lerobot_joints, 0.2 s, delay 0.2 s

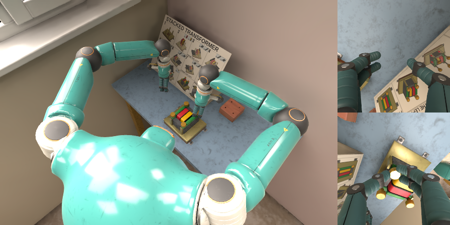R joints 82 46 -68 104 -91 86 68, 418 -71 113, -4 10 -99, -99 -11 3, 13, tips 0 -15 145, 12 13 145, -12 17 147. L joints 90 42 -84 74 -86 78 60, 541 135 76, -1 0 -100, 98 18 -1, 49, tips 0 34 146, 12 -32 147, -12 -32 147. Torso joints 485. Base. Camera -95 -183 916, 48 24 -84, 37 -93 -6
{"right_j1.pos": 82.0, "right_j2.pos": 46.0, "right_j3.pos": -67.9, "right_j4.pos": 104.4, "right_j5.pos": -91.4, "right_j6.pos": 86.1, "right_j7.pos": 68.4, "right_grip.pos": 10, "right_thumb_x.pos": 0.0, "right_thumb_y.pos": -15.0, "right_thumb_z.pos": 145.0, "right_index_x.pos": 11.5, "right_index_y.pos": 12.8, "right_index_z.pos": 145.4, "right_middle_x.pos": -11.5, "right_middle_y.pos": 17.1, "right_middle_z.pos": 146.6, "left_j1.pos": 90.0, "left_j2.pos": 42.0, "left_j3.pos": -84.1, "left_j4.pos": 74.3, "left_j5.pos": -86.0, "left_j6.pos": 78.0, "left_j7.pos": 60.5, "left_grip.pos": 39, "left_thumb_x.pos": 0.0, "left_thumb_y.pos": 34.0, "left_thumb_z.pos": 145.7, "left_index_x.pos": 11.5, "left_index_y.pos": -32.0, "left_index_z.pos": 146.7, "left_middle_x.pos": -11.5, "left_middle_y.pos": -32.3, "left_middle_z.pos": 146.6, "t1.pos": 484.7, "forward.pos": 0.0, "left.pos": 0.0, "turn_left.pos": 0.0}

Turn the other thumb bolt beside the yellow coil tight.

{"right_j1.pos": 81.9, "right_j2.pos": 46.6, "right_j3.pos": -68.1, "right_j4.pos": 105.2, "right_j5.pos": -91.2, "right_j6.pos": 85.4, "right_j7.pos": 123.9, "right_grip.pos": 0, "right_thumb_x.pos": 0.0, "right_thumb_y.pos": -1.1, "right_thumb_z.pos": 138.9, "right_index_x.pos": 11.5, "right_index_y.pos": 5.5, "right_index_z.pos": 143.2, "right_middle_x.pos": -11.5, "right_middle_y.pos": 4.8, "right_middle_z.pos": 142.3, "left_j1.pos": 90.0, "left_j2.pos": 42.0, "left_j3.pos": -84.1, "left_j4.pos": 74.3, "left_j5.pos": -86.0, "left_j6.pos": 78.0, "left_j7.pos": 60.4, "left_grip.pos": 39, "left_thumb_x.pos": 0.0, "left_thumb_y.pos": 33.9, "left_thumb_z.pos": 145.6, "left_index_x.pos": 11.5, "left_index_y.pos": -32.0, "left_index_z.pos": 146.3, "left_middle_x.pos": -11.5, "left_middle_y.pos": -33.1, "left_middle_z.pos": 146.5, "t1.pos": 484.7, "forward.pos": 0.1, "left.pos": 0.1, "turn_left.pos": 0.0}
